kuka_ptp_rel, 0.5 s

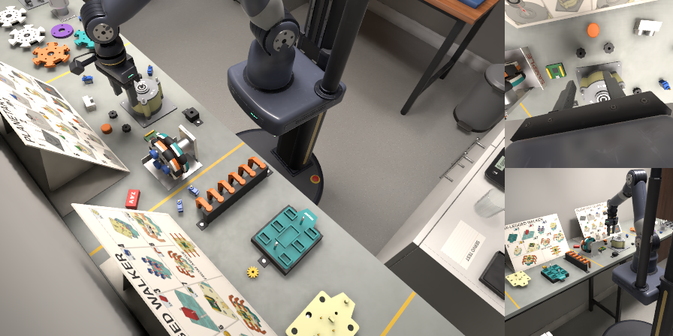R joints 12 32 90 0 57 -28, 488 -88 976, 0 0 -100, 28 -96 0, 54. Torso joints 528. Base. Camera 627 627 1669, -35 -41 -84, -81 58 6

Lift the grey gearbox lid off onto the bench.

PTP_REL {A1 5.73, A2 -7.15, A3 7.36, A4 -0.26, A5 -0.32, A6 1.49}
